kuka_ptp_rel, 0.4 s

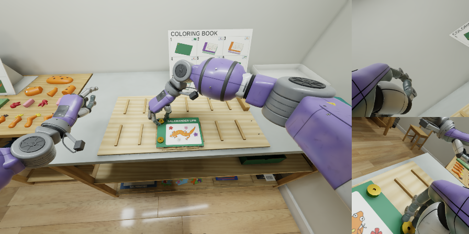R joints 105 20 -86 73 109 -64 -61, 520 35 41, 0 0 -100, -27 96 0, 14, tips 13 32 124, 26 61 125, 6 62 125, -10 42 57. L joints 59 79 -60 121 -44 -40 117, 552 293 115, 75 -8 -66, -66 7 -75, 0, tips 33 -78 95, 29 -110 121, 5 -40 64, -10 -38 59. Torso joints 382. Base. Head -3 49. Camera 178 -5 458, 65 -4 -76, -6 -100 0

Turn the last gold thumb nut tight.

R: PTP_REL {A1 3.04, A2 7.04, A3 -6.95, A4 19.01, A5 -29.83, A6 15.61, A7 58.14}
R: GRIP(0.1)
R: SET_thumb({thumb_x 2.6, thumb_y -1.1, thumb_z -0.3})
R: SET_ring({ring_x 0.0, ring_y 1.4, ring_z -0.6})
L: PTP_REL {A1 0.04, A2 0.08, A3 0.01, A4 0.18, A5 0.12, A6 -0.09, A7 -0.13}
